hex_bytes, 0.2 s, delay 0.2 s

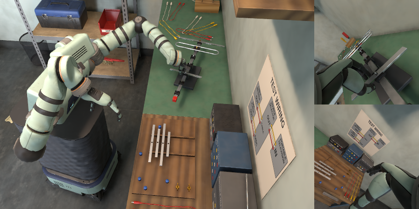R -173 680 550, 0 100 0, 95 0 -30, 81, tips 13 -10 103, 18 89 104, 3 90 105. L 136 1031 1141, 4 100 2, -37 3 -93, 20, tips 12 -23 104, 17 -55 105, 3 -55 106. Base. Camera 1134, 0 76 65, 100 1 0

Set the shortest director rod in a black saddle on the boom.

8008008008008008000008008008008008008008008008008128557957FA801855BF18008008007FF7F48008007F47F3800800800
